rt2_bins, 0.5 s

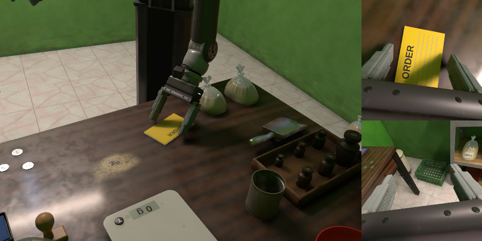R 262 -341 224, 91 -18 -37, -23 -97 -8, 94. L 456 241 22, 58 -20 -79, -34 -94 -1, 94. Camera 1174 483 568, -79 -23 -58, -32 95 6

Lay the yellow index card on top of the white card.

0 128 128 128 128 128 128 0 113 133 178 128 128 128 1
